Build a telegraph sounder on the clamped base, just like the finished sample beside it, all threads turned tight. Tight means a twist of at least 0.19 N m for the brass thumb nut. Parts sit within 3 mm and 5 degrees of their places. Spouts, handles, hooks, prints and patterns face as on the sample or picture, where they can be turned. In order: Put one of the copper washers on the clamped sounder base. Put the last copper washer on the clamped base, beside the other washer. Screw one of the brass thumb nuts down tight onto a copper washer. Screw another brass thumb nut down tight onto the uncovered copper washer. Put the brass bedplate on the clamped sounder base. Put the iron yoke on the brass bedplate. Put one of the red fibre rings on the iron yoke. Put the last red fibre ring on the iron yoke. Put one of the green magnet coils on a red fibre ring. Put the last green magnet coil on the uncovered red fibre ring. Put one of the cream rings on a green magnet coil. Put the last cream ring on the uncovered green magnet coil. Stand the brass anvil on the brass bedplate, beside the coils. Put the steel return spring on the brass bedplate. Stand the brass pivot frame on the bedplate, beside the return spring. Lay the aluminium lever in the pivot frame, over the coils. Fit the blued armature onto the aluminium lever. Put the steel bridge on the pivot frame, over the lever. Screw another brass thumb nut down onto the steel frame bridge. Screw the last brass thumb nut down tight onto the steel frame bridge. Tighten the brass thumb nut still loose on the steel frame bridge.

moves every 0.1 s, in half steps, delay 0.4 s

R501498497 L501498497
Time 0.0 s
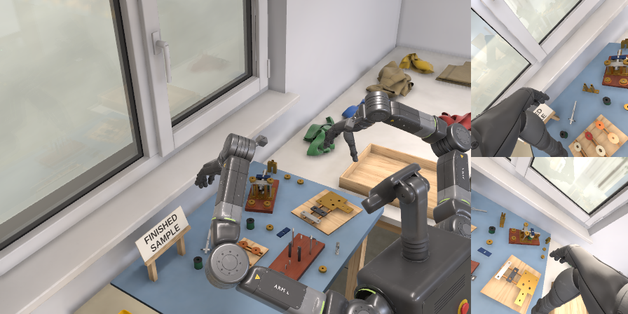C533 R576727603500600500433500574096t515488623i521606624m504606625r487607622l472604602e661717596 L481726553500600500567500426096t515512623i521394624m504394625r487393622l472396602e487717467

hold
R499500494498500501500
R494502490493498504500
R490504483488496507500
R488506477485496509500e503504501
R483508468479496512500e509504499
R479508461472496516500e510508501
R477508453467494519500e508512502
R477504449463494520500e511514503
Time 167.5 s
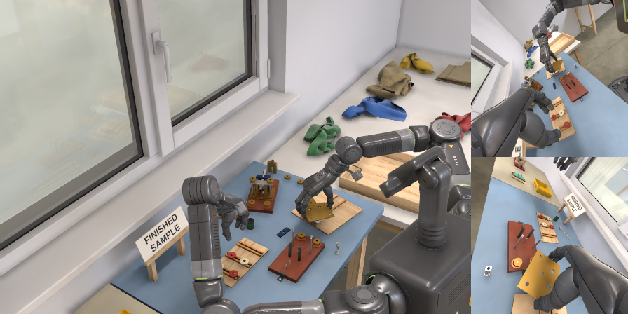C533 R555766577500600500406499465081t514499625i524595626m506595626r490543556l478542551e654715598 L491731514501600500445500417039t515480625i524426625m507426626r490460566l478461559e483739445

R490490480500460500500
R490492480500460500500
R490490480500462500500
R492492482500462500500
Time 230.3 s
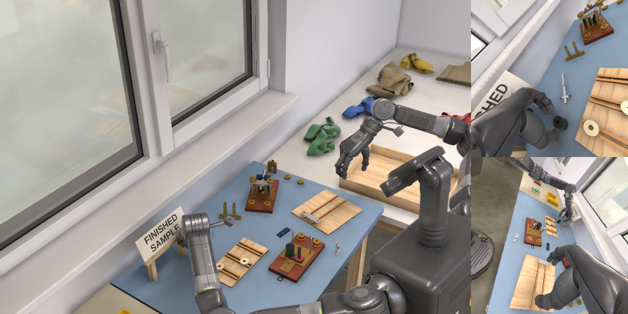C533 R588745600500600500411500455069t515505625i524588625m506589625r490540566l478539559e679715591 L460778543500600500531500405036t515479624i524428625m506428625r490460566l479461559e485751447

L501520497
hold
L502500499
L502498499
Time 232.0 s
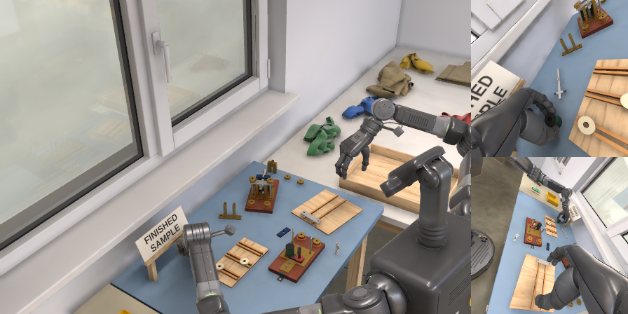C533 R588745600500600500411500455069t515505625i524588625m506589625r490540566l478539559e679715591 L460786543500600500531500405023t515473625i524435626m506434625r490460565l479461559e486755446

hold
Lr499500497l500500498
L502494499t501488497l500500498
L500486500i499506498r500499497l500500498
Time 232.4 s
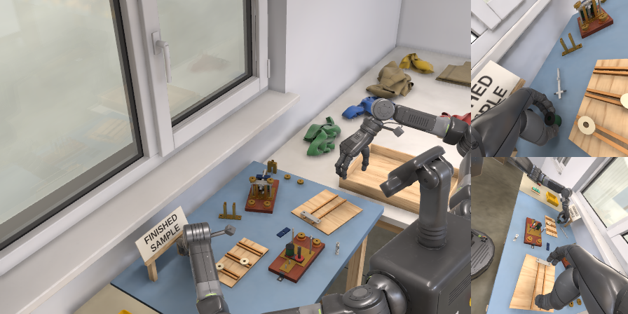C533 R588745600500600500411500455069t515505625i524588625m506589625r490540566l478539559e679715591 L460786543500600500531500405021t516471624i524435625m506435625r491460562l479461556e486755446

L504476500500504500500r500499498l500499498
L512468497500508500500t501487496m500507497
L526468496500514500500r500499499l500499499
L538476498500524500500t501485496i499507498m500508497l500499499
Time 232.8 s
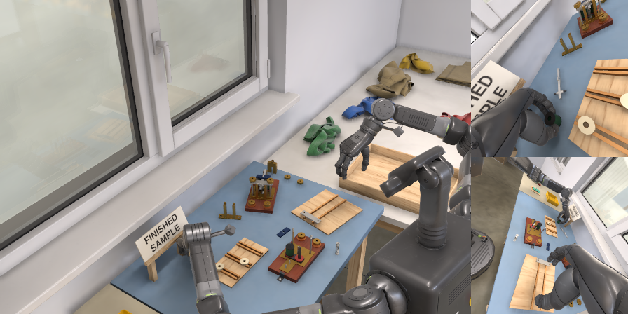C533 R588745600500600500411500455069t515505625i524588625m506589625r490540566l478539559e679715591 L460786543500600500531500405021t516471624i524435625m506435625r490460558l479460553e486754446

L550482498500532500500r500498499
L557484499500536500500
L559484498500536500500
L560482499500538500500
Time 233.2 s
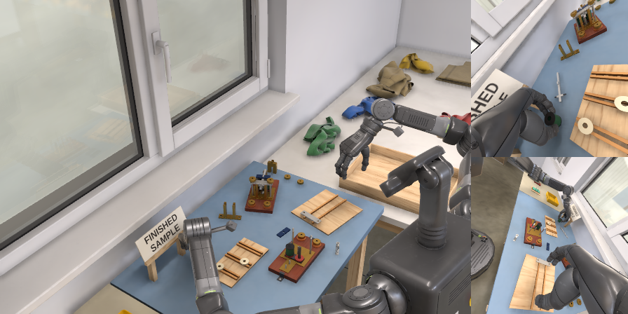C533 R588745600500600500411500455069t515505625i524588625m506589625r490540566l478539559e679715591 L464780543500600500524500403021t515471624i524435625m506435625r490459557l478459551e485753446

L559482498499538498500
L559482498499536498500
L561482497500536500500e498494513
L562482498500538500500e499494514
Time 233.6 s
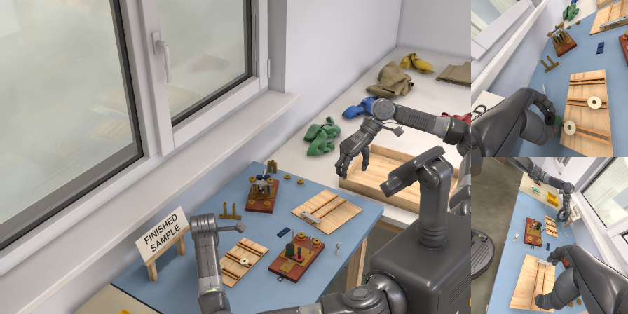C533 R588745600500600500411500455069t515505625i524588625m506589625r490540566l478539559e679715591 L475777543499600500498500400021t515471624i524436625m506435625r490457556l478459551e485753447

L561482497500538500500e500496519
L559482498500536500500e502498522
L559484498499536498500e503498524
L560482499501538497500
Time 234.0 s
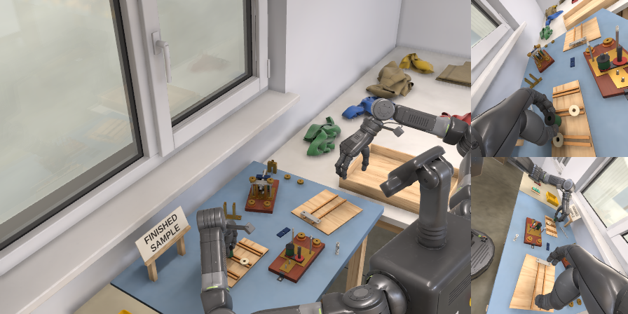C533 R588745600500600500411500455069t515505625i524588625m506589625r490540566l478539559e679715592 L488774543499600500471500404021t515471624i524436625m506435625r490457556l478459551e485752449

L559484498501538497500
L559482498500538500500
L557482499500536500500
L559482498500536500500
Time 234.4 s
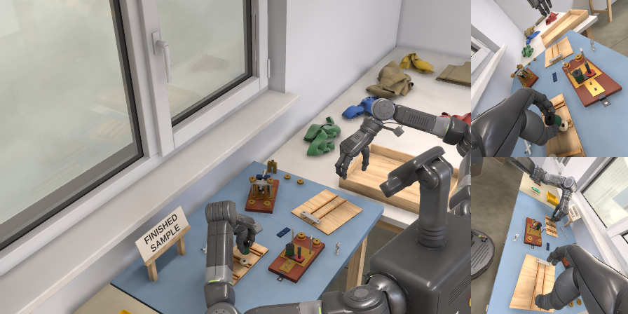C533 R588745600500600500411500455069t515505625i524588625m506589625r490540566l478539559e679715591 L500771543500600500446500416021t515471624i524436625m506435625r490457556l478459551e486752454

L561484497500538500500
L561484497500538500500
L559484498500536500500
L559482498500536500500
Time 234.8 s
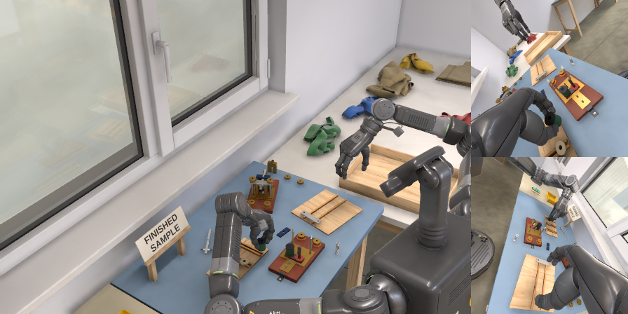C533 R588745600500600500411500455069t515505625i524588625m506589625r490540566l478539559e679715591 L513768543500600500426500433021t515471624i524436625m506435625r490457556l478459551e487751461

L559482498499538498500
L556482497499536498500
L551490495500532500500
L542502496500526500500
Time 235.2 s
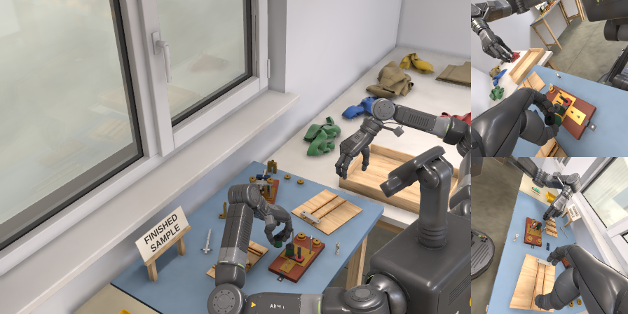C533 R588745600500600500411500455069t515505625i524588625m506589625r490540566l478539559e679715591 L525765543499600500410499455021t515471624i524436625m506435625r490457556l478459551e489751469

L527514498500518500500
L512518497
L502514496
L500508496
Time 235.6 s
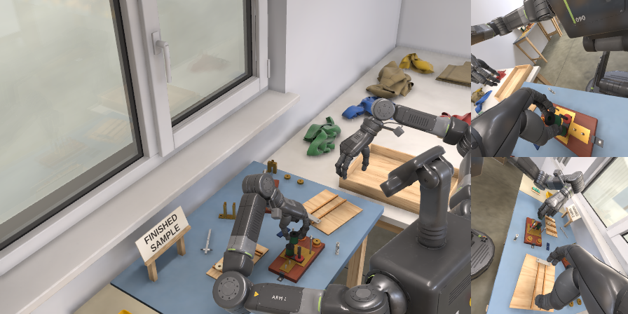C533 R588745600500600500411500455069t515505625i524588625m506589625r490540566l478539559e679715591 L536762543499600500402499479021t515471624i524436625m506435625r490457556l478459551e492750478

hold
L499498498
hold
hold
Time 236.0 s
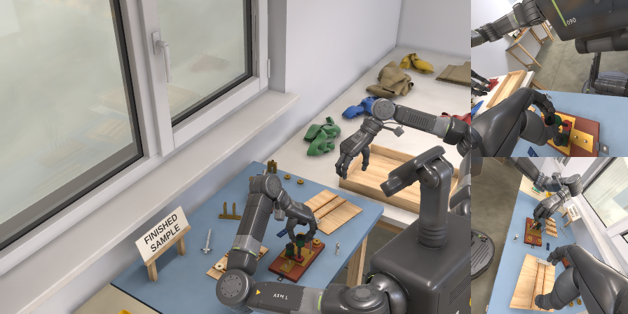C533 R588745600500600500411500455069t515505625i524588625m506589625r490540566l478539559e679715591 L539766543500600500401499485021t515471624i524436625m506435625r490457556l478459551e493752478

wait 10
L497502495501500497500
L496508493502500496500
L496512493
L500516496
L501524497
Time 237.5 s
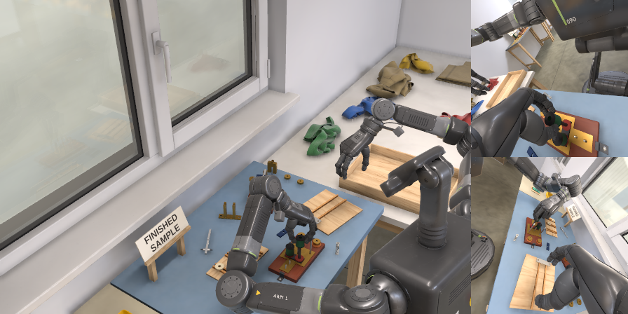C533 R588745600500600500411500455069t515505625i524588625m506589625r490540566l478539559e679715591 L539766543500600500401500485021t515471624i524436625m506435625r490457556l478459551e493753478

L501534497e498514489
L498536497
L498534497
L500524496
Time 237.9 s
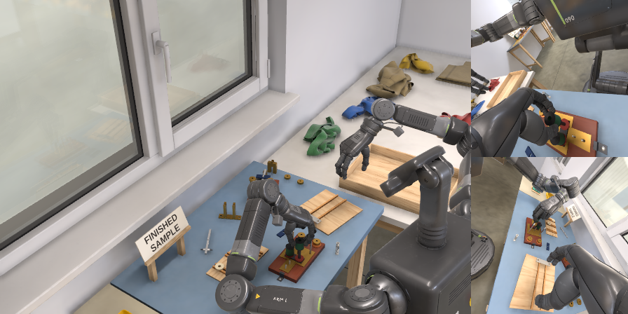C533 R588745600500600500411500455069t515505625i524588625m506589625r490540566l478539559e679715591 L538769542501600501401501484021t515471624i524436625m506435625r490457556l478459551e493755476

L500516496
Lt503485496
hold
hold
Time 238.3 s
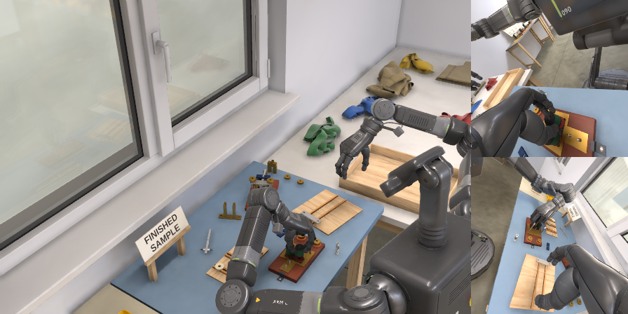C533 R588745600500600500411500455069t515505625i524588625m506589625r490540566l478539559e679715592 L538777543501600501401501484020t515470624i524436625m506435625r490457556l478459551e493758474

Lt502489497i499506499m500506498
Lt501496499i500502499m500502499
Lt500501500i500499500m500499500
Lt500501500i500499500m500499500
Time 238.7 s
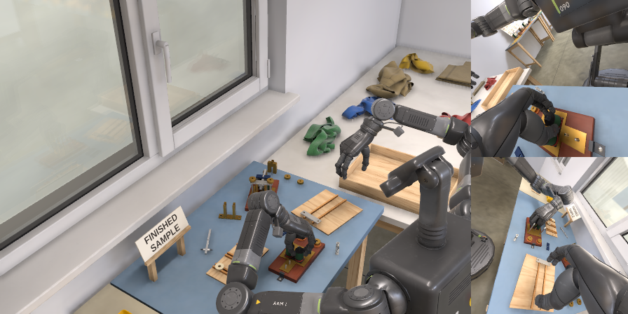C533 R588745600500600500411500455069t515505625i524588625m506589625r490540566l478539559e679715592 L538778543501600501401501485020t515470624i524435625m506435625r490457556l478459551e493759474

Lt500502500i500498500m500499500
Lt500502500i500498500m500498500
Lt500506500i500494500m500495500r500501501l500501501
Lt500506500m500495500r500503503l501503503
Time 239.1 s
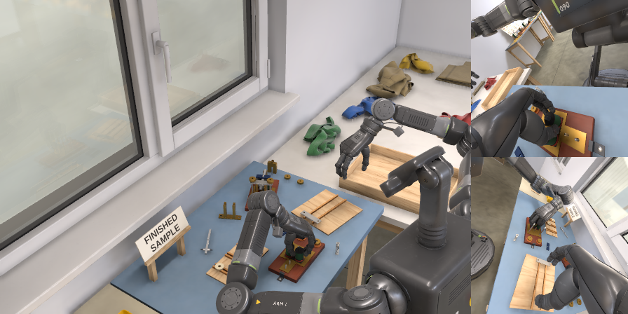C533 R588745600500600500411500455069t515505625i524588625m506589625r490540566l478539559e679715592 L538778542501600501401501484024t515472624i524434625m506432625r490457556l478459551e493759474

Lm500497500r500502506l501502505
Lr500501504l500501504
Lr500500503l500500502
L501500497r500500502l500500502
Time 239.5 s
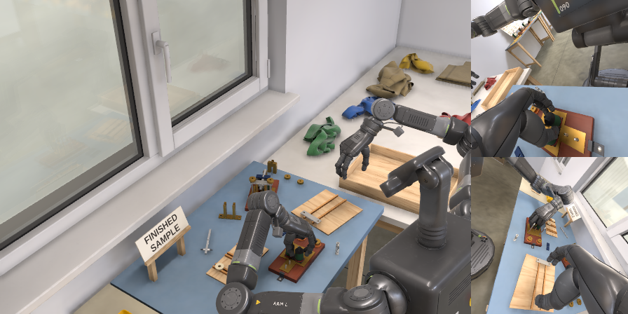C533 R588745600500600500411500455069t515505625i524588625m506589625r490540566l478539559e679715592 L538778542501600501401501484034t515477624i524429625m506428625r491459557l478460552e493759474

hold
Lr500500502l500500502
L499498498r500500502
L499496498m500501500l501500502
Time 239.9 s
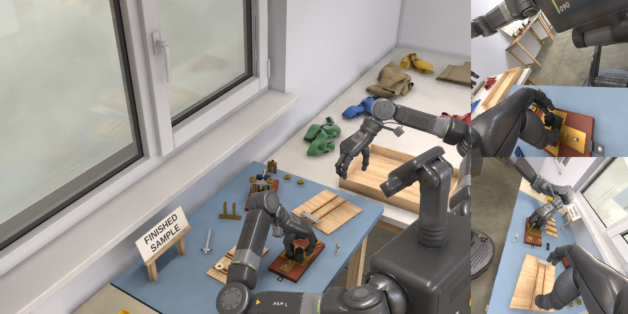C533 R588745600500600500411500455069t515505625i524588625m506589625r490540566l478539559e679715592 L538778542501600501401501484037t515479624i524428625m506427626r491460562l478461556e493759474

L499490498r499500502
L501480497
L501466497r500500501
L499450498
L493432497500498500500
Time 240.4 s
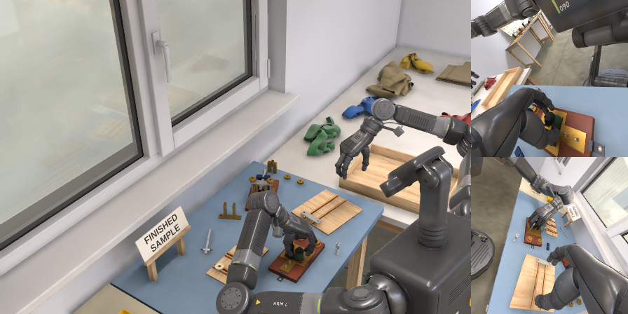C533 R588745600500600500411500455069t515505625i524588625m506589625r490540566l478539559e679715592 L538778542501600501401501485036t515479624i524428625m506428625r490460565l479461559e493759474

L485424498500492500500
L464450498502480499500
L443488499500470500500
L432518499499464498500
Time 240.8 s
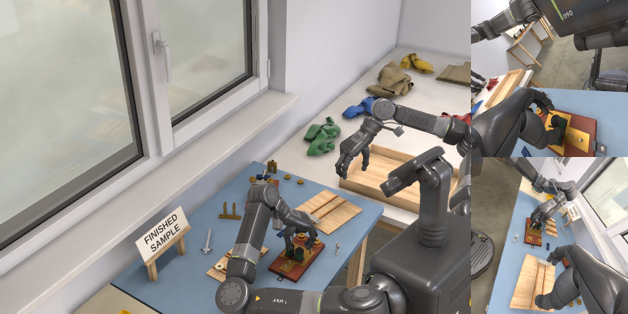C533 R588745600500600500411500455069t515505625i524588625m506589625r490540566l478539559e679715592 L538768542501600501401501484036t515479624i524428625m506428625r490460566l479461560e492754476

L430530500499464498500
L432534499502464499500e485510448
L433532498502464499500
L433532498500464500500
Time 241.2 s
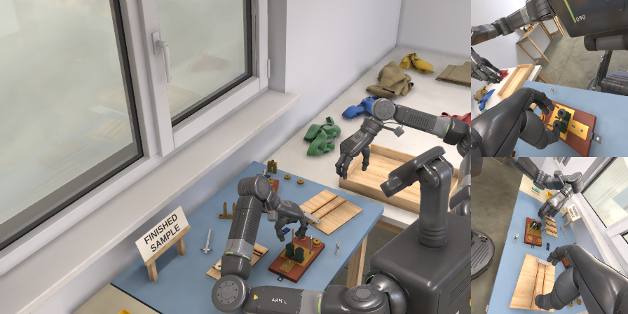C533 R588745600500600500411500455069t515505625i524588625m506589625r490540566l478539559e679715592 L528764543502600501406502466036t515479624i524428625m506428625r490460566l479461560e490752471

L434532499500464500500
L434534499501464502500
L437530500503466501500
L446526499502472499500
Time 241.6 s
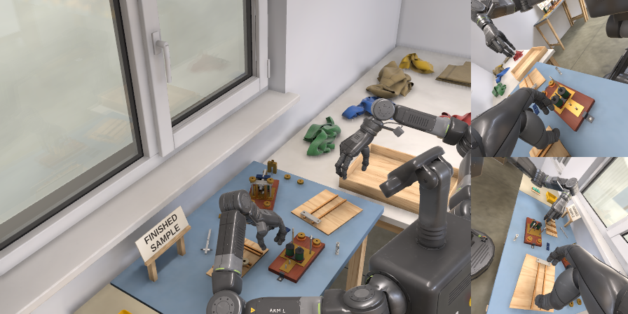C533 R588745600500600500411500455069t515505625i524588625m506589625r490540566l478539559e679715592 L513771543502600501418503442036t515479624i524428625m506428625r490460566l479461560e487754461

L458520499500478500500
L471514498500484500500
L483506499501490502500
hold
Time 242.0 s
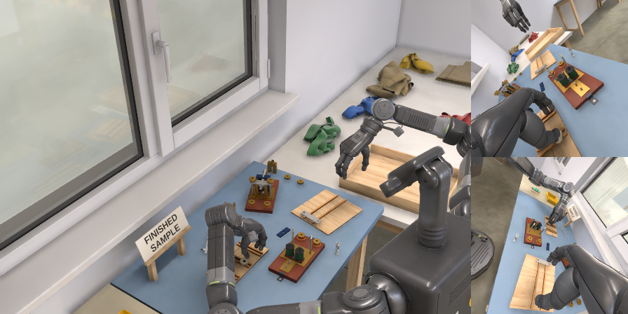C533 R588745600500600500411500455069t515505625i524588625m506589625r490540566l478539559e679715592 L501778543502600503434503425036t515479624i524428625m506428625r490460566l479461560e487756454

hold
L501498497
hold
hold
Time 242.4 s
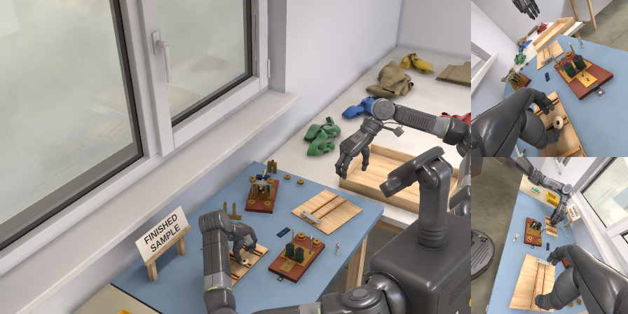C533 R588745600500600500411500455069t515505625i524588625m506589625r490540566l478539559e679715592 L496780543501600503441503419036t515479624i524428625m506428625r490460566l479461560e487757452

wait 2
L501506497
L501514497
L501524497
L501526497
L501524497
L501516497
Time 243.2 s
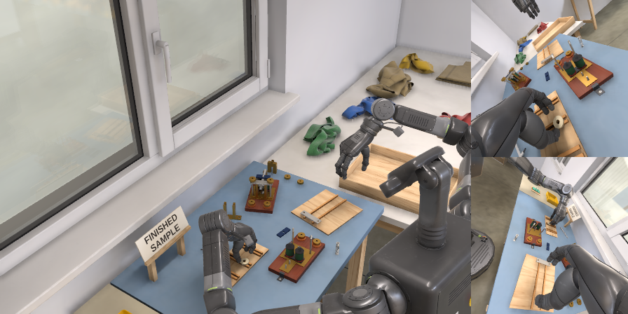C533 R588745600500600500411500455069t515505625i524588625m506589625r490540566l478539559e679715592 L496782543501600503441503419036t515479624i524428625m506428625r490460566l479461560e487757451

L502508499
hold
hold
Lt500498500i500502500m500503500
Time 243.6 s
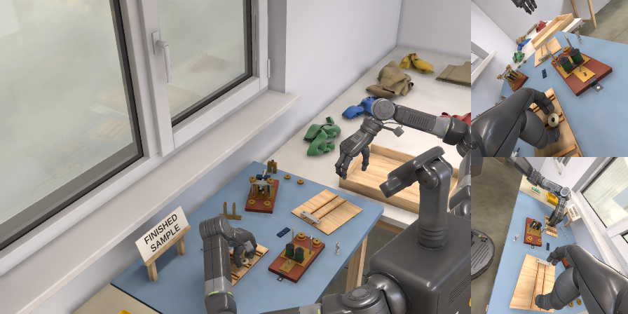C533 R588745600500600500411500455069t515505625i524588625m506589625r490540566l478539559e679715592 L496786543501600503441503419036t515479624i524428625m506428625r490460566l479461560e487760451

Lt500495500i500505500m500505500
Lm500505500
Lt500496500i499505500m500505500
Lt500496500i499505500m500505500
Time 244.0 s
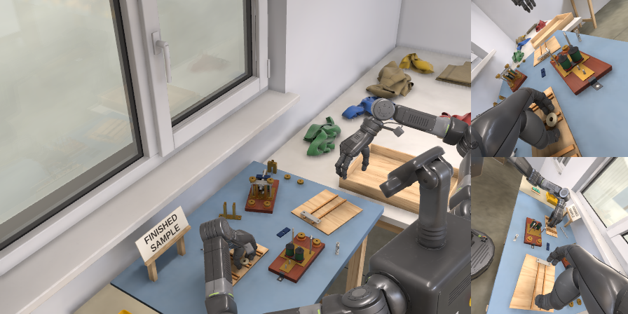C533 R588745600500600500411500455069t515505625i524588625m506589625r490540566l478539559e679715592 L496787543501600503441503419035t515479624i524428625m506429625r490460566l479461560e487760451

Li500505500m500505500
Lt500501500i500505500m500501500
Lt500496499i500501500m500502499
Lt501490498i499502499m500504498r500500498l500499498
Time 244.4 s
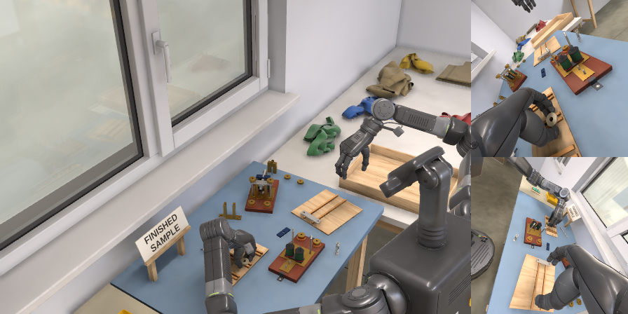C533 R588745600500600500411500455069t515505625i524588625m506589625r490540566l478539559e679715592 L496787543501600503441503419024t515473624i523435625m506435626r490460566l479461560e487760451

Lt502486496i499503498m500506497r500500497l500500497
Lt501488497i499505498r500500497l501500497
Lt501488497i499507498m500507498r500500497l501500497
Lt500491498i499506499m500505499r500500497
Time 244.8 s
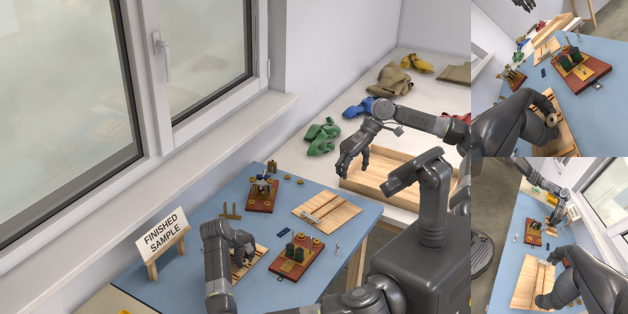C533 R588745600500600500411500455069t515505625i524588625m506589625r490540566l478539559e679715592 L496787543501600503441503419022t515473624i524436626m506437625r490460565l479461559e487760451

Lr500500497l500500498
Lr500500497l500500498
Ll500500498
L501492497r500499498l500499498
